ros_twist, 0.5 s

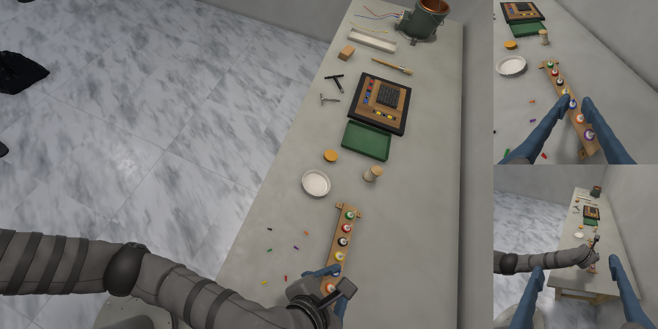R 424 -89 408, 57 59 -57, 82 -49 31, 124. L 729 19 109, 75 16 -65, 21 -98 0, 23. Camera 505 76 667, 17 44 -88, 96 -28 4

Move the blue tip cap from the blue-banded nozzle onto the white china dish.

right_twist: {linear: {x: 0.000, y: 0.000, z: 0.000}, angular: {x: 0.00, y: 0.00, z: 0.00}}
right_gripper: {position: 0.124}
left_twist: {linear: {x: 0.044, y: 0.010, z: -0.058}, angular: {x: 0.00, y: -0.01, z: 0.00}}
left_gripper: {position: 0.023}
